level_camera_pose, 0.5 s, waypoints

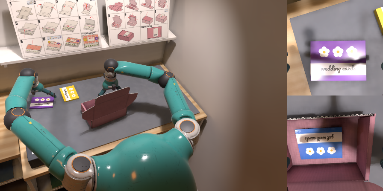R -82 906 894, -1 100 1, 84 0 54, 126, tips 0 -82 142, 12 82 143, -12 82 143. L -489 953 908, -7 94 33, 99 3 12, 126, tips 0 84 140, 12 -82 142, -12 -82 142. Base. Camera 1024, 9 69 72, 99 -13 0
R480727474499600501584500554126t500500500i500500500m500500500 L378738477493594533599503512126t500500500i500500500m500500500 B500500500

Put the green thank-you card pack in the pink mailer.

R522727500501600502592499538126t500499499i500501499m500501499
